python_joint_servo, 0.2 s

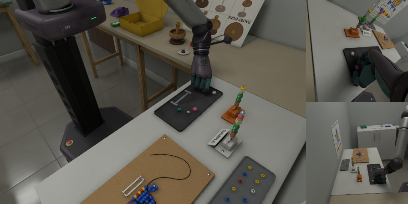R joints -19 77 24 65 -76 62 130, 620 218 3, 0 -1 -100, 60 -80 0, 13, tips 18 27 107, 17 67 108, 7 44 74, -10 40 66, -22 39 60. Torso joints 766. Camera 842 -355 477, -48 55 -68, 78 63 -4
arm.servo_j([-0.330, 1.343, 0.417, 1.137, -1.325, 1.086, 2.261])
arm.gripper.move(0.013)
arm.move_thumb(0.018, 0.027, 0.107)
arm.move_index(0.017, 0.067, 0.108)
arm.move_middle(0.007, 0.044, 0.074)
arm.move_ring(-0.010, 0.040, 0.066)
arm.move_little(-0.022, 0.039, 0.060)
torso.move(0.766)

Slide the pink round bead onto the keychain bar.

arm.gripper.move(0.006)
arm.move_thumb(0.018, 0.032, 0.107)
arm.move_index(0.018, 0.062, 0.108)
arm.move_little(-0.021, 0.039, 0.060)
